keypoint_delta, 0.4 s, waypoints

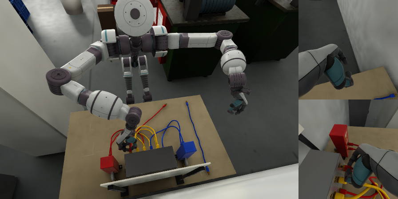R -93 928 237, 37 81 -45, -93 36 -10, 2, tips 23 41 133, 27 71 135, 9 56 79. L 595 848 458, -27 80 -54, -89 -42 -17, 16, tips 24 -33 133, 25 -84 135, 9 -54 93. Base. Camera 1069, 2 83 56, 100 -3 0

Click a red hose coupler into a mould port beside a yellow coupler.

R501499493497501500505498501t503518490i504482489m500500500 L500500500t500501500i500500500m500500500 B500500500
